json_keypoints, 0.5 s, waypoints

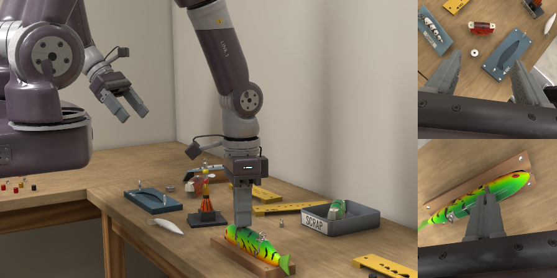R 396 -195 71, 0 0 -100, 25 97 0, 2. L 370 353 200, 41 -57 -71, -82 -58 -1, 71. Base. Camera -142 -1259 446, 40 90 -18, 91 -41 -3
{"right": {"points": [396.1, -194.2, 190.7, 393.1, -205.4, 70.7, 398.5, -184.2, 70.6]}, "left": {"points": [320.6, 422.0, 285.0, 333.0, 327.0, 199.7, 407.2, 379.6, 200.3]}, "base": [0.0, 0.0, 0.000]}

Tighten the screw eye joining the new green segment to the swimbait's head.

{"right": {"points": [396.6, -195.5, 190.5, 389.4, -221.2, 70.5, 403.0, -168.9, 70.6]}, "left": {"points": [321.2, 421.7, 284.9, 333.6, 326.7, 199.6, 407.8, 379.4, 200.2]}, "base": [0.1, -0.1, 0.000]}
